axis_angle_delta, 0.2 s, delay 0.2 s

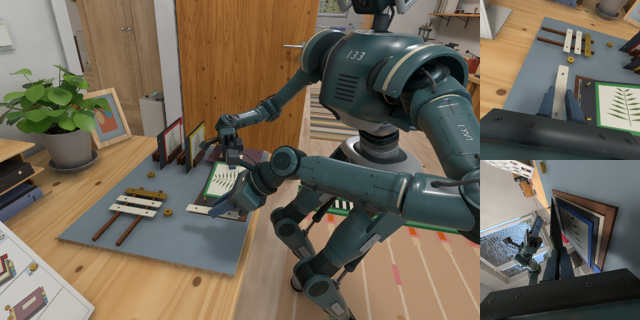R 425 24 840, 6 96 -26, -12 -26 -96, 4. L 498 218 850, 66 -30 -69, -41 -91 1, 21. Base. Camera 559 716 1255, -19 -85 -48, -98 21 3

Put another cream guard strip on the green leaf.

right position: -0.1 -0.2 -0.2; rotation: -0.91 0.41 0.00 2.2; gripper: 3.8
left position: 0.0 0.0 0.0; gripper: 0.0
base: 0.0 0.0 0.0
